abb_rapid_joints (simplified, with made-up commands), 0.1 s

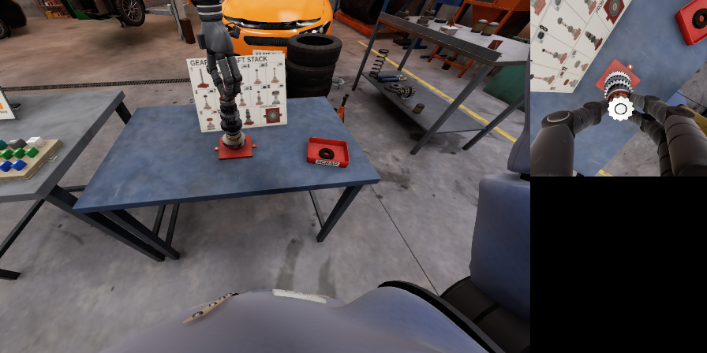R joints 141 3 -129 95 -52 49 -38, 735 88 253, -2 -2 -100, -78 -62 3, 30, tips 0 -26 176, 15 27 177, -15 26 178. Torso joints 495. Base. Camera 133 -7 525, 63 -4 -77, -6 -100 0
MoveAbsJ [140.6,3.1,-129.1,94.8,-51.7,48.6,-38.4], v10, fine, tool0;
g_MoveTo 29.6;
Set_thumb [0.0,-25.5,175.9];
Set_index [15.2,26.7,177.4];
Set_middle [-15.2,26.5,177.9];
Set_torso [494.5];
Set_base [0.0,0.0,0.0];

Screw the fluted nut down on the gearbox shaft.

MoveAbsJ [137.6,5.2,-124.6,94.1,-58.2,46.7,-14.5], v200, fine, tool0;
g_MoveTo 14.9;
Set_thumb [0.0,-2.2,166.6];
Set_index [15.2,8.5,171.4];
Set_middle [-15.2,7.4,171.6];
Set_base [-0.1,0.0,0.0];
